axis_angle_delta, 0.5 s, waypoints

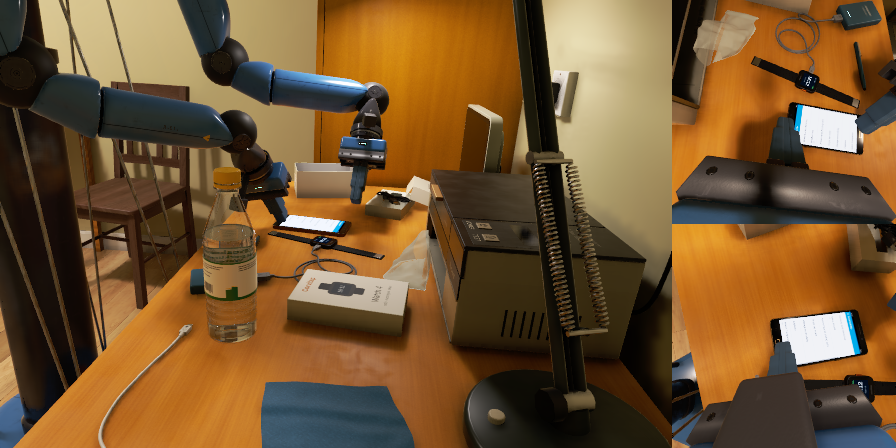R 342 189 28, 13 56 -82, 97 10 22, 0. L 487 243 70, 6 -57 -82, -99 -11 0, 0. Base. Camera 745 -676 351, -29 90 -34, 95 32 4

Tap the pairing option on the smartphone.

right position: -0.2 -0.7 2.4; rotation: -0.67 0.53 -0.52 0.1
left position: 0.0 0.0 0.0
base: 0.0 0.0 0.0
